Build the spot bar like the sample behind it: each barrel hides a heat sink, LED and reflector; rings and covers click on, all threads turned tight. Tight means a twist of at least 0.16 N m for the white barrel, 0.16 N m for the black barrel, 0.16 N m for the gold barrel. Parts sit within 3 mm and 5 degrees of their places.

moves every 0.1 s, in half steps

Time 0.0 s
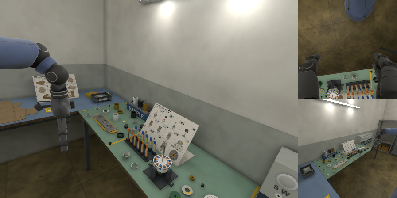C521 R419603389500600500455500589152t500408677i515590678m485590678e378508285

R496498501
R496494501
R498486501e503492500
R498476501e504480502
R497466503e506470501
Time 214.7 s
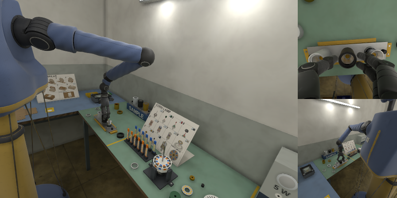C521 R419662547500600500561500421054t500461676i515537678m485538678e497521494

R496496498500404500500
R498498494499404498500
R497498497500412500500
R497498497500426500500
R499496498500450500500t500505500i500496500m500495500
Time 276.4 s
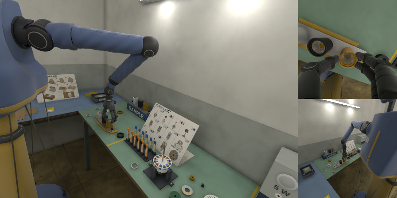C521 R434663529500600500581500442043t500466676i515532678m485531678e501505479

R500498500503596500500
R502498499501598502500
R502498499500598500500
R502498499500598500500
R502498499502598499500
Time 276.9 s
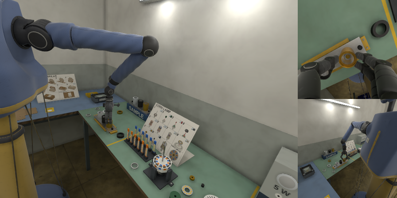C521 R434663529500600500504500400043t500466676i515532678m485530678e501505479

R502500499502598499500
R502500496502598499500
R502500496502598499500
R502500496500598500500
R502500496500598500500
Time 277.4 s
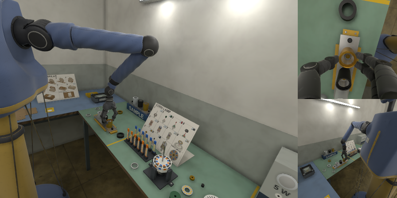C521 R434663529499600500423499437043t500466676i515532678m485530677e501505479

R501500494502598499500
R501500494502598499500
R501500494502596499500
R499500493500594500500
R499500493500594500500
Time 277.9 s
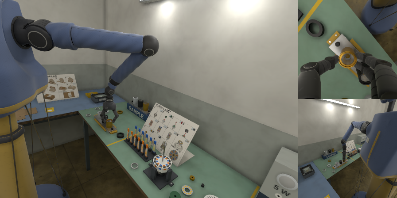C521 R434663529499600500402499521043t500466676i515532678m485530677e501504479

R499500493499594498500e502506493
R499500493499594498500
R498500491500602500500
R497502493500600500500
R497502493499594498500
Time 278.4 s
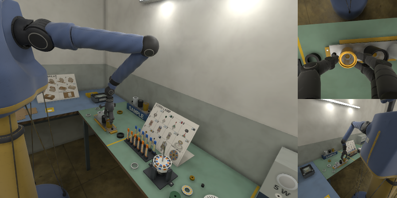C521 R434664529500600500454499589043t500466676i515532678m485531678e501505478

R495500494499594498500
R495502494500586500500
R496502495500570500500
R496502495500554500500
R496502495500542500500
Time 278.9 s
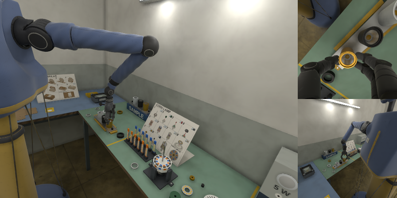C521 R434664529500600501518499598043t500466676i515531678m485531678e501505478

R496502495500528500500
hold
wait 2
Rt500511497i500493498m500491498
Rt500499500i500499500m500499500
Rt500498500i500501500m500501500
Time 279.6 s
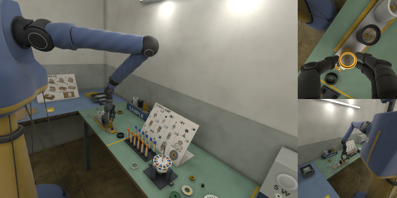C521 R434664529500600501525499597044t500465676i515531678m485533678e501505478

Rt500497500i500502500m500502500
Rt500497500i500503500m500503500
R499498496t500497500i500503500m500503500
Rt500499500
Ri500502500
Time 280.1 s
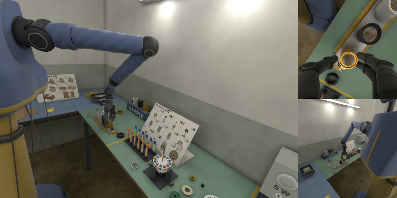C521 R434664528500600500527500596053t500461676i515536678m485537678e501505478

hold
Ri500500499
Ri500501500m500501500
Rt500499500
hold
R497492497i500501500
R497482497
R499474498
R497468500
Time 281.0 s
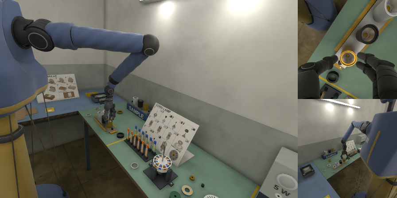C521 R434660528500600501527500596055t500461676i515538678m485538678e501503477

R496470498
R497474497
R499482498
hold
hold
hold
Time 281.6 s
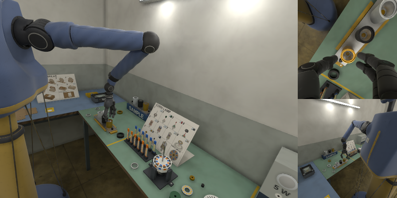C521 R434656528500600500527500596055t500461676i515538678m485538678e501500476

Rt500497501i500503501m500503501
Rt500484505i500515504m500516504
Rt500471505i500531504m500534504
Rt500459500i500544499m500539500
Rt500466497i500532497m500535496
Ri500522496m500521496
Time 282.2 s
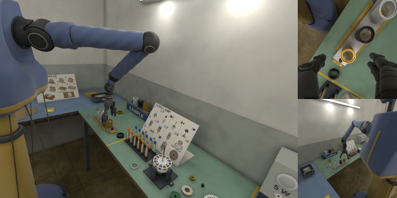C521 R434656528500600500527500596140t500418680i515581680m485580681e501500476

Rt500488496
Rt500494498
Rt500498499
R502492490t500509500i500492500m500492500
R511484476500496500500t500513500i500488500m500489500
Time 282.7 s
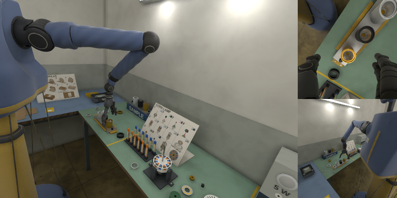C521 R434656528500600500527500596152t500411677i515588679m485587679e501499476

R523476458500490500500t500511499i500489499m500490499
R533472439500486500500t500509499i500490499m500491499e495428455
R540472429500484500500t500507500i500489500m500490500
R543474426500482500500t500506500i500488500m500489500
R545476425500482500500t500506500i500488500m500489500
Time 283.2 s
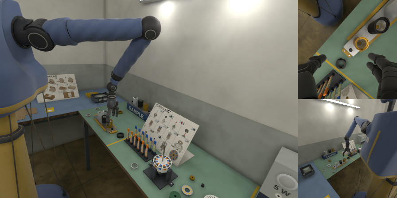C521 R444650513500600500514500599120t500427677i515569678m485569679e499480465

R543478426500484500500t500507500i500488500m500489500
R543480426500484500500t500507500i500488500m500489500
R545480425498482501500t500508500i500488500m500489500
R543482423498482501500t500508500i500488499m500489500
R545482425500484500500t500509500i500488493m500488496
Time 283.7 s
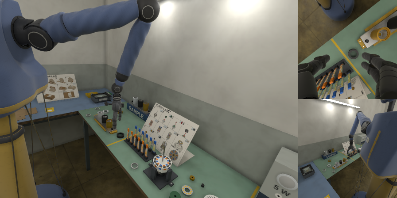C521 R457645493500600500497500600091t500438677i515550678m485552678e494460457

R545484425500484500500t500509500i500488487m500488491e480454472
R545490425500482500500t500509500i500489484m500488485e484464474
R545498425500482500500t500509498i500496492m500496492
R545504425500482500500t500512491i500498495m500496493
R543512426499482498500t500512487m500497495
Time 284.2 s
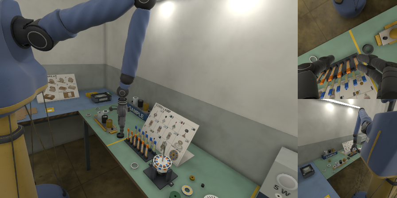C521 R470644473500600500481500598060t500454674i515535662m485537665e489450451

R542518428499484498500t500511487i500499499m500499499
R543526429500484500500t500510497i500495498m500495497
R540532432500484500500t500497503i500500499m500500498
R537538434500484500500t500499499i500501500m500500498
R538542436499486498500t500499495
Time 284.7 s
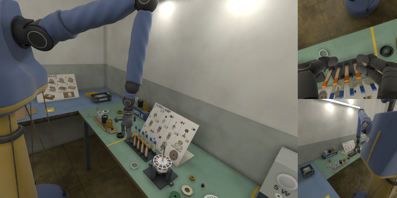C521 R482652454499600500465499594049t500463665i515533660m485534660e491455452

R538546439499486498500
R538546439499486498500t500500497
R538546439500486500500t500500498e520562512
R535546438500486500500
R531544444500486497500
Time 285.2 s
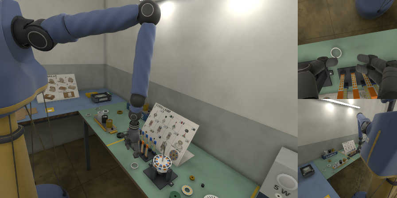C521 R492666437499600500453499588048t500464659i515534660m485534660e496470456

R528538452500488497500
R522532467499492498500
R514528479499494498500e512554537
R506522488e509548534
R502516493e506536521
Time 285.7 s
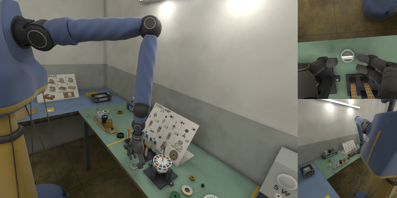C521 R498675428500600500447500585048t500464659i515534660m485534660e499483463

R500508500
hold
R497498500
hold
hold
